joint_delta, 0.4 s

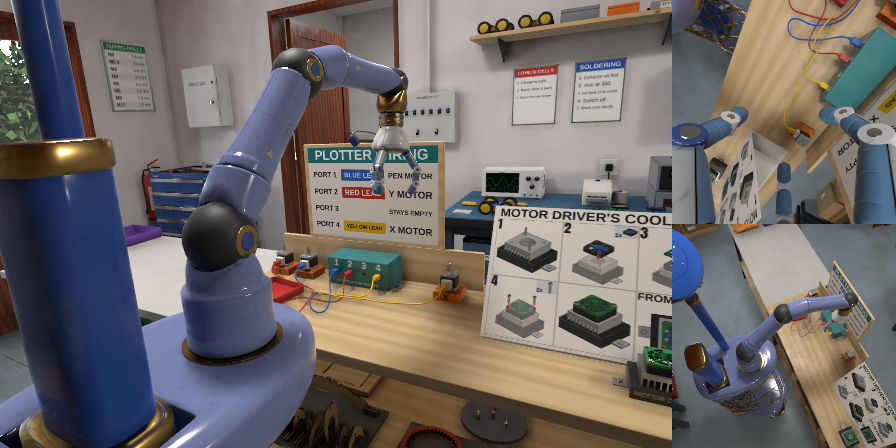R joints -2 37 -13 61 6 92 -10, 572 -53 309, -17 -1 -99, 99 1 -17, 90, tips 0 -53 147, 46 26 146, -46 26 146. Torso joints 578. Base. Camera -386 -479 485, 83 51 -24, 51 -86 -6

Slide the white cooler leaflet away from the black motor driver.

R501501500498500501499501t500500500i500500500m500500500 B502386500
